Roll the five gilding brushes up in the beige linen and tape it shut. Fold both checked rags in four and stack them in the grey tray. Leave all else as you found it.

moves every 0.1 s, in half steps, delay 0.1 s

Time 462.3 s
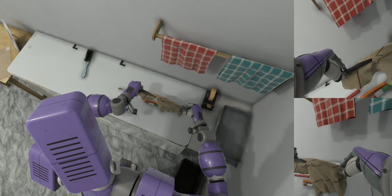C568 R532756333442568545539474589000t515542625i523550626m505548626r487547621e554722216 L470749361521592533462538416005t515465625i521446626m504445626r487453622e375718326

hold
hold
hold
hold
R500500500 L500500500
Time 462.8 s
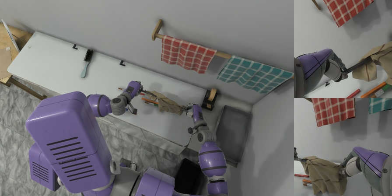C568 R532756333443568545539474589000t515542625i523550626m505548626r487547621e554722216 L470749361520592533463538415005t515465625i521446626m504445626r487453622e375718326

hold
hold
hold
hold
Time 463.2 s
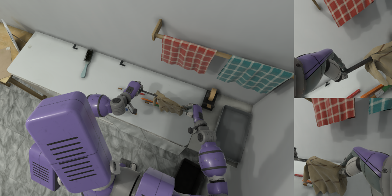C568 R532756333442568545539475589000t515542625i523550626m505548626r487547621e554722216 L470749361520592533463538415005t515465625i521446626m504445626r487453622e375718326

hold
hold
hold
hold
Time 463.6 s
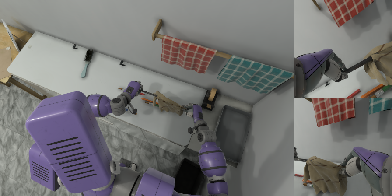C568 R532756333442568545539475589000t515542625i523550626m505548626r487547621e554722216 L470749361520592533463538415005t515465625i521446626m504445626r487453622e375718326

hold
hold
hold
hold
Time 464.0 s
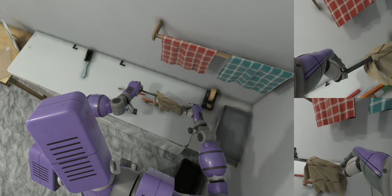C568 R532756333442568545539475589000t515542625i523550626m505548626r487547621e554722216 L470749361521592533463538415005t515465625i521446626m504445626r487453622e375718326

hold
hold
hold
L496500501
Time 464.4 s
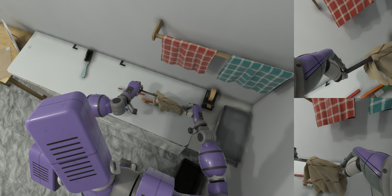C568 R532756333442568545539475589000t515542625i523550626m505548626r487547621e554722216 L470749361521592533463538415005t515465625i521446626m504445626r487453622e375718326

L490500504
L489502506
L489502506
L489500504
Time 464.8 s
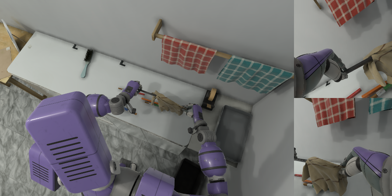C568 R532756333442568545539475589000t515542625i523550626m505548626r487547621e554722216 L468749362521592533463538415005t515465625i521446626m504445626r487453622e373717326

L489500504
L489502506
L489502506
L489500506
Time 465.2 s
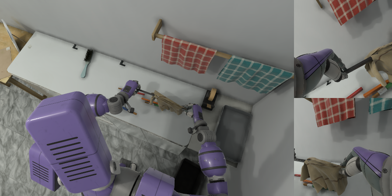C568 R532757333442568545539475589000t515542625i523551626m505548626r487547621e554722216 L466749362521592532462538415005t516465625i521446626m504445626r487453622e371717325

Ri497486494 L489500506e490488504
L487500508500500502500
L485500509
L489500504
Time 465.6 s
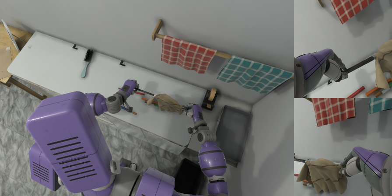C568 R532756333443568545539474589000t515542625i522551626m505548626r487547621e554722216 L464749364520592533462538416005t516465625i521446626m504445626r487453622e369715325

L489502504
L489502506
L489502506
L489500504
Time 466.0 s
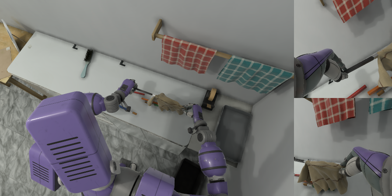C568 R532756333442568545539475589000t516542625i522552626m505548626r487547621e554722216 L461750365520592532462538416005t516465625i521446626m504445626r487453622e366714325

L489500506t500480493
L489500506
L489502504
L490502504
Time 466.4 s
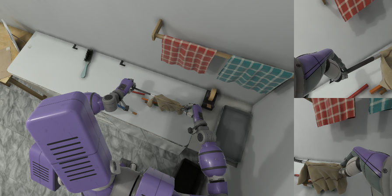C568 R532756333442568545539474589000t516542625i522552626m505548626r487547621e554722216 L459750366520592532462538416005t516465625i521446626m504445626r487453622e364713324

L491500506
L489500506
L489500504
L492500503
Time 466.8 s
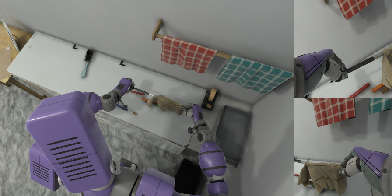C568 R532756333442568545539475589000t516542625i522552626m505548626r487547621e554722216 L457750367520592532462538416005t516465625i521446626m504445626r487453622e362712323

hold
hold
hold
hold
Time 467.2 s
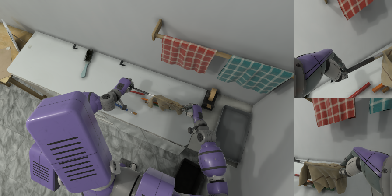C568 R532757333442568545539475589000t516542625i522552626m505548626r487547621e554722216 L457750367520592532462538416005t516465625i521446626m504445626r487453622e362711323

hold
hold
hold
hold
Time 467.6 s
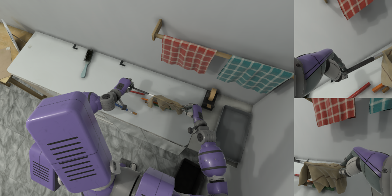C568 R532756333442568545539474589000t516542625i522552626m505548626r487547621e554722216 L457750367520592532462538416005t516465625i521446626m504445626r487453622e362711323

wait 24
Lt499480493
hold
hold
hold
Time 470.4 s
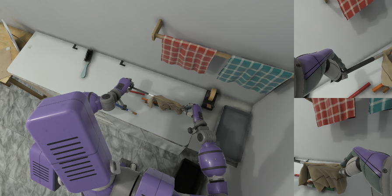C568 R532756333442568545539474589000t516542625i522552626m505548626r487547621e554722216 L457750367520592532462538416005t515465625i521446626m504445626r487453622e362711323

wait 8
R502498498 L498500500
R499496496502502498500 L498498498
R499492494501502496500 L495494495502500500500
R497490492501502496500 L495492493m500508496
R497490492501502496500 L495492495504498497500
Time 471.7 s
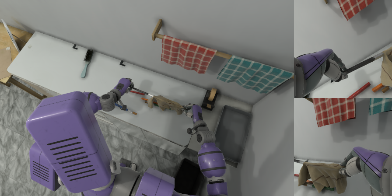C568 R532755333444569546539473588000t516542625i522552626m505548626r487547621e553722215 L456749366520592533462539416005t515465625i521446626m504445626r487453622e361711323

R497492492501502494500 L495492495
R497490492501500494500 L495494493502500500500
R497490492503500495500 L495494493502500500500
R499490494503502495500 L495492495504500499500
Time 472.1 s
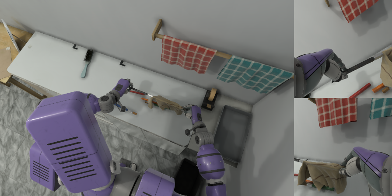C568 R531754331447571547539471587000t516542625i522552626m505548626r487547621e553723213 L455748365521591535463540416005t515465625i521446626m503445626r487453622e360711322

R497490492501502496500e496500490 L493492495
R497490492501502494500e498498490 L493492495502500500500
R497492492501502494500e496502490 L493492495502500498500
R497492492501502496500e494504491 L495494495504498497500
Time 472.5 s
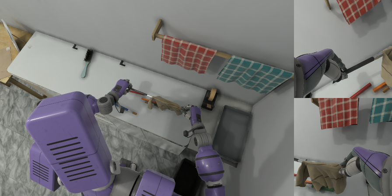C568 R530752330451572549539468586000t516542625i522552626m505548626r487547621e551724211 L454746363522590536463542417005t515465625i521446626m503445626r487453622e358710321

R497490492501500496500e494504491 L495492495
R497490492501500494500e494504491 L495492493502500500500
R497490492501502494500e494504491 L493492493502500500500
R497490494503502493500 L493492495504500499500
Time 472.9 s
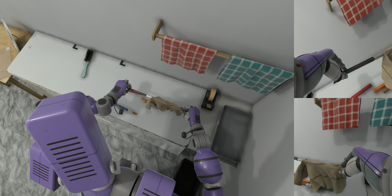C568 R529750328454574550538466586000t516542625i522552626m505548626r487547621e550725209 L454745362523590538464544418005t515465625i521446626m503445626r487453622e357710321

R497492492 L493492495
R497490492501502496500 L493494495502500500500
R499490492501502494500 L493494495502498498500
R497490492501502494500 L493492495504498497500
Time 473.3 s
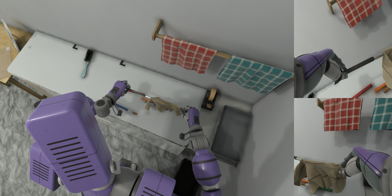C568 R528748327458575552538463585000t516542625i522551626m505548626r487547621e548726207 L452743361524589540464546419005t515465625i521446626m503445626r487453622e355709319

R497492492501502494500 L493492495
R497492492503502495500 L491492495502500500500
R499490494503502495500 L491492495
R497490492501502494500 L493492495502500500500
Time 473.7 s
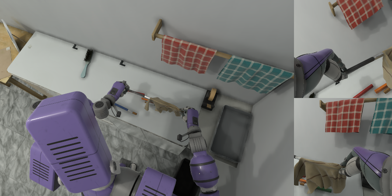C568 R527746325462575553538460583000t516542625i522551626m505548626r487547621e546728205 L451741359525588542465548420005t515465625i521446626m503445626r487453622e354708319

R497492492501502494500 L493494495
R497492494501502496500 L491494495502498500500
R497492492501502496500 L491492495
R497490492501502494500 L491492495502500500500
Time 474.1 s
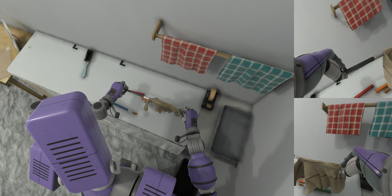C568 R526744324465576554538458583000t516542625i522552626m505548626r487547621e545729204 L450740358525587543465549420005t515465625i521446626m503445626r487453622e353708318

R497490492501502494500 L491492495504500499500
R499492492501502496500 L491494497
R499492492503502495500 L489494498
R495492493503502493500 L491492495502500498500
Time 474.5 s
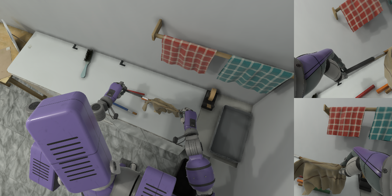C568 R526743323469577556537456582000t516542625i522551626m505548626r487547621e543730203 L448738357525586544465551421005t515465625i521446626m503445626r487453622e351707317

R493490495501502494500 L493492493
R493490495501502496500 L493494495502500500500
R495492495501502496500 L493494497502500500500
R495494495501502494500 L491494495502500500500
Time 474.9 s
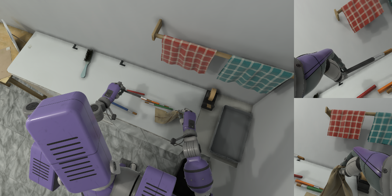C568 R525741322473577557537453580000t515542625i522551626m505548626r487547621e541732202 L446737356526585546466552422005t515465625i521446626m503445626r487453622e349705316

R495492495503502493500 L491494495502500498500
R495490493503502493500 L494496499502500498500
R495492495503502493500 L496498503502500500500
R497494496
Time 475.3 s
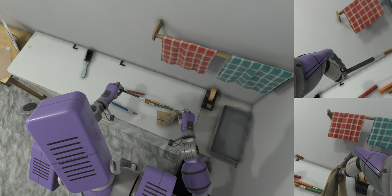C568 R524739320478578559535450579000t516542625i522551626m505548626r487547621e538733201 L445735356527584547466554423005t515465625i521446626m503445626r487453622e347704315

hold
R500500500
hold
hold
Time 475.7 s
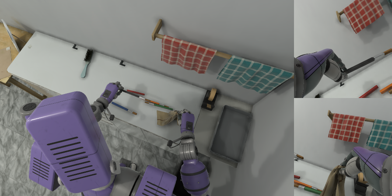C568 R524738320479577560535449578000t516542625i522551626m505548626r487547621e538733200 L445735356526584547466554423005t515465625i521446626m503445626r487453622e347704315

hold
hold
hold
hold
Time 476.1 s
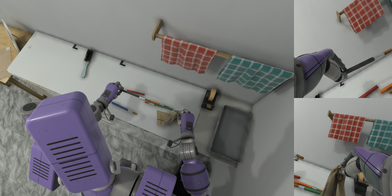C568 R523738320479577560535449578000t516542625i522551626m505548626r487547621e538733200 L445735356526584547466554423005t515465625i521446626m503445626r487453622e347704315

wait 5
R500496500502502498500 L497510505496500503500
R498492502503502495500 L492520510494500503500
R496486503505502493500 L486532515490502504500
R496482503507502493500 L482540515487502506500
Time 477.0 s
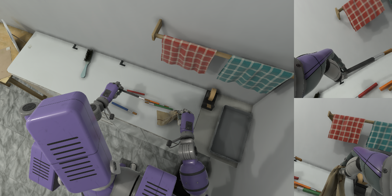C568 R523737320481577561535447577000t516542625i522551626m505548626r487547621e537734201 L443739357525586545465551421005t515465625i521446626m503445626r487453622e347703314

R497478505509502492500 L480544516487500508500e494488499
R497478507509502492500 L480546516487500508500e496490501
R497478507507504493500 L482548513487502506500e496494499
R499476506507504493500 L482548511487502506500t501480493
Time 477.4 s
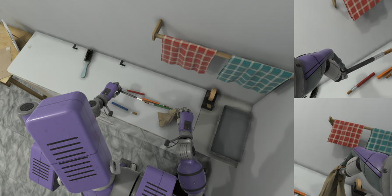C568 R523732322488574566533440573000t516542625i522551626m505548626r487547621e534737203 L439750361520592534462540417005t515465625i521446626m503445626r487453622e345701314

R499474506509502492500 L479546510487502508500
R499474506508502490500 L479546508487500508500
R499474508509504492500 L479546506487500508500
R499472508509504492500 L479546506487500506500
